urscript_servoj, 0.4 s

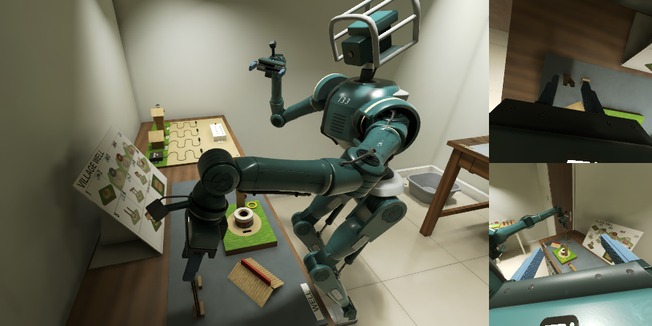R joints 47 33 13 129 -79 82 -11, 367 -161 1248, 38 92 -7, 91 -36 20, 110. L joints 89 52 -67 41 -106 84 -3, 604 562 1007, 34 6 -94, 18 -98 0, 44. Torso joints 356. Base. Camera 507 906 1409, -4 -88 -48, -100 6 -2
servoj([0.8142, 0.5807, 0.2216, 2.2540, -1.3872, 1.4249, -0.1884]) # right
rq_move(0) # right
servoj([1.5581, 0.9160, -1.1771, 0.7220, -1.8480, 1.4652, -0.0505]) # left
rq_move(154) # left
set_torso([0.356])
set_base([0.000, 0.000, 0.0000])

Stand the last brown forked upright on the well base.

servoj([1.4945, 0.9295, -1.1755, 0.7489, -1.8338, 1.4107, -0.0480]) # left
set_base([0.000, 0.000, 0.0001])
